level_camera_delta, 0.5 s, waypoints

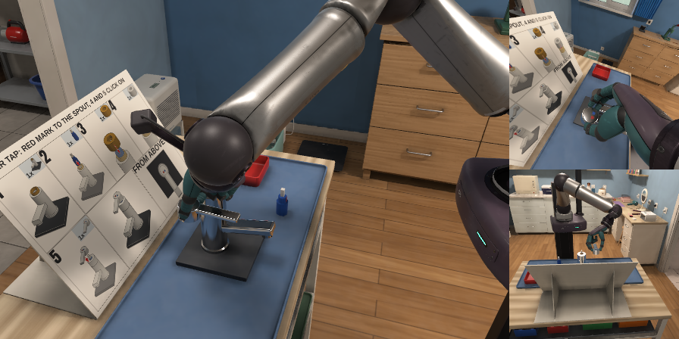R -100 436 550, -39 91 12, 29 0 96, 31, tips 15 22 124, 25 68 126, 6 68 125, -10 42 56, -22 41 51. Base. Camera 614, 0 56 83, 100 0 0

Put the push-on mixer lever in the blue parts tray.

R469602415500500502485t503521494i497486496m500491497r499502499l500500500 B499500500
